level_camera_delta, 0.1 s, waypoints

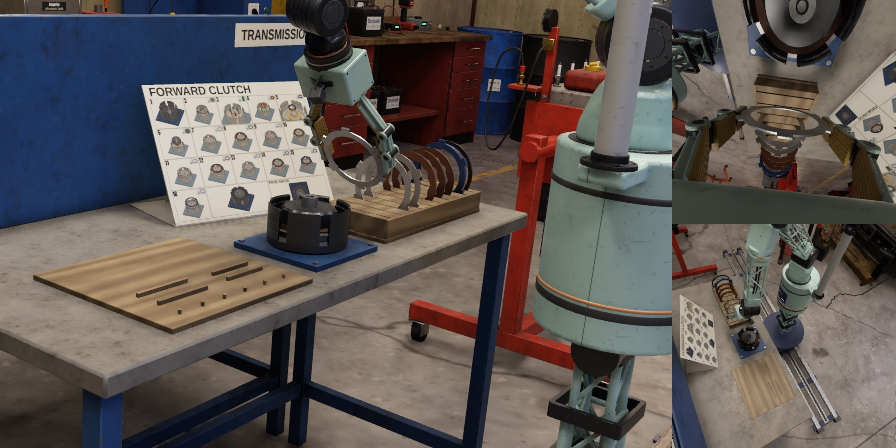R 73 381 1888, 30 86 41, -81 0 59, 138. Camera 535, 2 27 96, 100 -8 0

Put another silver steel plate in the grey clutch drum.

R488503482516500488491
